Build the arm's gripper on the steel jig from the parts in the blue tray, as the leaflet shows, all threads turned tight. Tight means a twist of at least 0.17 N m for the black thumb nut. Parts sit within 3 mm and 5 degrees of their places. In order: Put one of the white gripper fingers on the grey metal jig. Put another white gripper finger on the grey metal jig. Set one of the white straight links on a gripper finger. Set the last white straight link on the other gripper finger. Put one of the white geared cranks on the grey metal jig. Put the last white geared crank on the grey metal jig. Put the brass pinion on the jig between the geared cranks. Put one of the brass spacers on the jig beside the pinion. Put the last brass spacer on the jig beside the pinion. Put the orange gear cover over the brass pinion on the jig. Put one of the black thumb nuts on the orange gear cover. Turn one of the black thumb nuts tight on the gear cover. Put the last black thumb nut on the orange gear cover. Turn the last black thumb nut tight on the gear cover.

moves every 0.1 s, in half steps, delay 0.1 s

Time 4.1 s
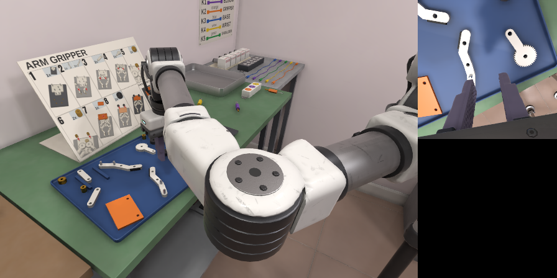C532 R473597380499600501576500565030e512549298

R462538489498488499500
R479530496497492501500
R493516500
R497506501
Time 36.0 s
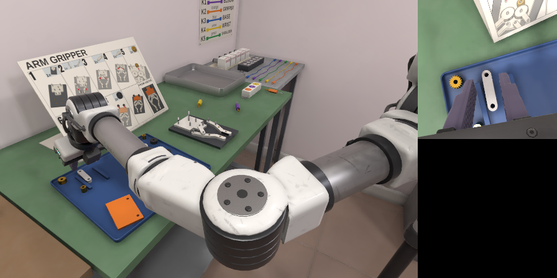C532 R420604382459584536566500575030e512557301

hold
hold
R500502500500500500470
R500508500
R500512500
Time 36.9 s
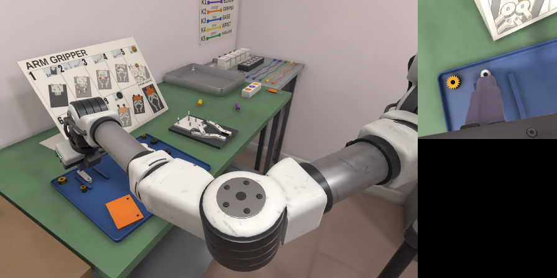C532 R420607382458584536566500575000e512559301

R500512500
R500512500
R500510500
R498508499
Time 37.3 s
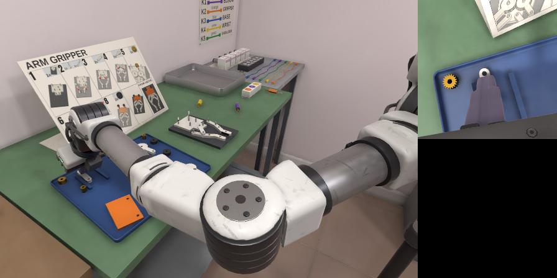C532 R420609382458584536566500575000e512560301

R498506499
R500506500
R502506501
R500508500
R500500500
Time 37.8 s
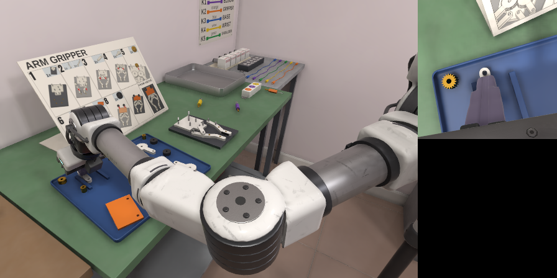C532 R420610382458583536566500575000e512560301

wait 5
R500502500
R500504500
R498506503
R494506506
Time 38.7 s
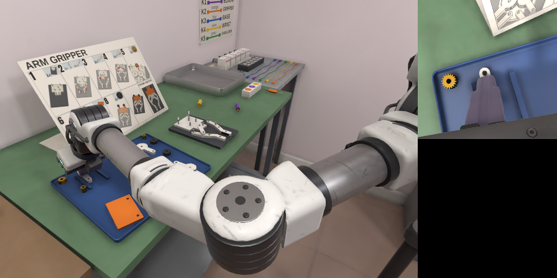C532 R420610382458583536566500575000e512560301

R492506509
R490504508
R493500507
R495494504499500502530
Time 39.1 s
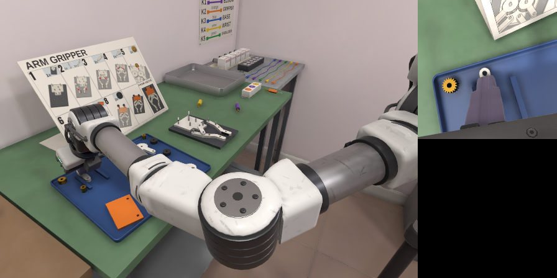C532 R418610383458583536566500575000e511560303

R491486506
R487478508500500500500
R486476510
R487480508
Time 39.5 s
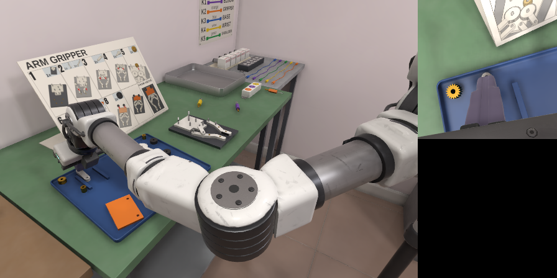C532 R416607384458584536566501575009e510558306

R491488506
hold
hold
hold
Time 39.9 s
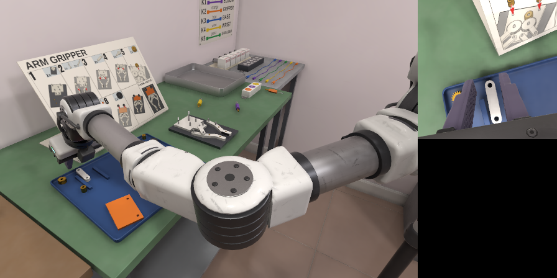C532 R415605385458584536566500575030e509557307

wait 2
R500506500
R500516500
R500524500
R500526500
R500524500
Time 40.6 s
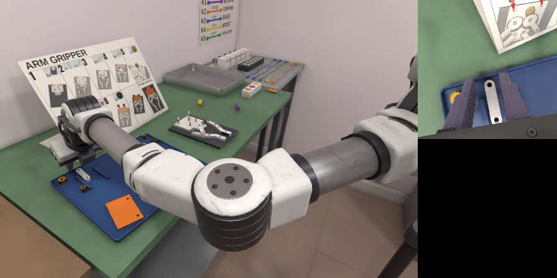C532 R415608385458584536566500575030e509559307

R500518500
R500510500
hold
hold
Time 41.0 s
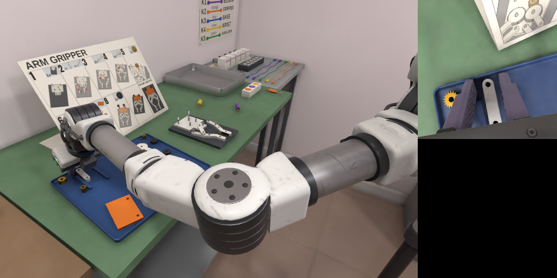C532 R415611385458584536566500575030e509560307

R500500500500500500470
hold
hold
hold
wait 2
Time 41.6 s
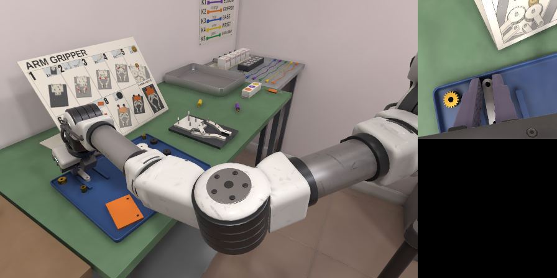C532 R415611385458584536566500575013e509560307

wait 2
R500482500
R503464502
R521448516500494500500
R545450534500488500500
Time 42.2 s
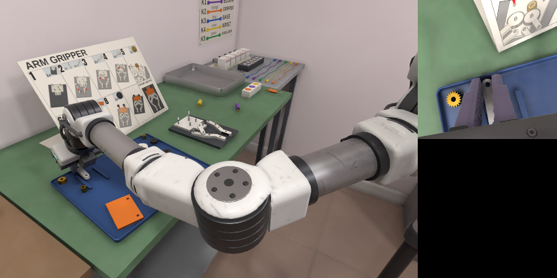C532 R415606386458583536566501576013e509557306

R566460553500482500500
R581476563500478500500
R588488570498474499500
R591494569498474499500
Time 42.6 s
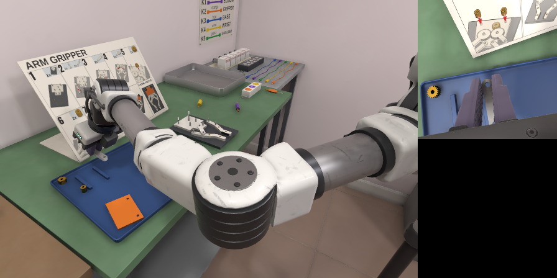C532 R429599396453583530555501584013e509553306

R588496570501472498500
R589496568501472498500
R588496570500470500500
R588496570500470500500
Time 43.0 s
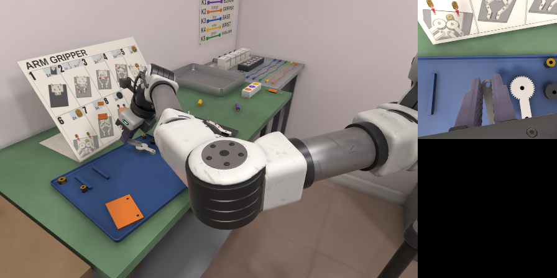C532 R447598411449583521538500593013e506551314

R588496570500470500500
R589496568498470499500
R591496569498470499500
R588496570500470500500
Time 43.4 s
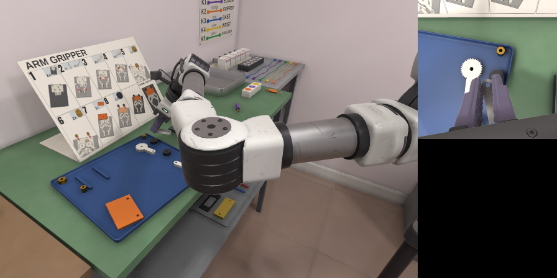C532 R465598425446583510518500598013e503551331

R588498570500472500500
R588500570500472500500
R588504567500474500500e509484606
R583508564500478500500e514468600
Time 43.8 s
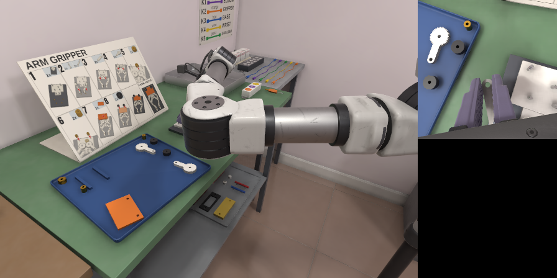C532 R483597439445583499498499600013e503551352

R569512552500482500500e514464584
R554520542500486500500e515472565
R533526526500490500500e513482547
R517522514e509486527
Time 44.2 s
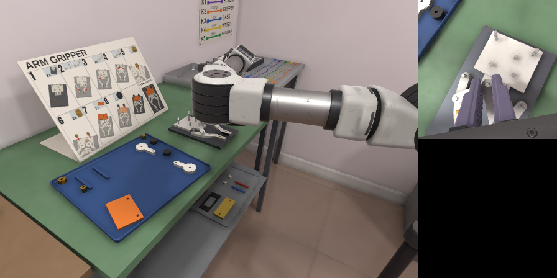C532 R496600449445583493486499599013e506545367

R505516503501498498500e501494506
hold
hold
R500496500
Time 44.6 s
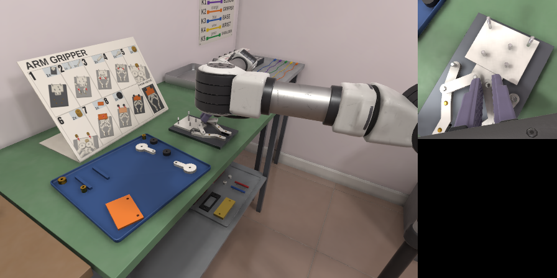C532 R497603450446584492484499599013e507544368

hold
hold
hold
R500502500
R502504501
